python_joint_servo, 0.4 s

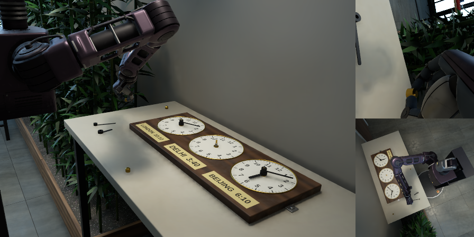R joints 112 12 -127 115 46 -14 22, 417 122 87, 45 15 -88, -32 95 0, 4, tips 14 27 90, 16 48 92, 6 37 54, -9 34 49, -18 34 44. Torso joints 641. Base. Camera -82 -966 474, 52 77 -36, 84 -55 3
arm.servo_j([1.962, 0.213, -2.214, 2.012, 0.798, -0.252, 0.388])
arm.gripper.move(0.004)
arm.move_thumb(0.014, 0.027, 0.090)
arm.move_index(0.016, 0.048, 0.092)
arm.move_middle(0.006, 0.037, 0.054)
arm.move_ring(-0.009, 0.034, 0.049)
arm.move_little(-0.018, 0.034, 0.044)
torso.move(0.641)
base.move(0.000, 0.000, 0.000)

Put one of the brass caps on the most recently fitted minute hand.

arm.servo_j([1.979, 0.198, -2.222, 1.998, 0.816, -0.233, 0.389])
arm.gripper.move(0.000)
arm.move_thumb(0.016, 0.030, 0.089)
arm.move_index(0.016, 0.045, 0.090)
arm.move_ring(-0.008, 0.034, 0.049)
arm.move_little(-0.018, 0.034, 0.045)
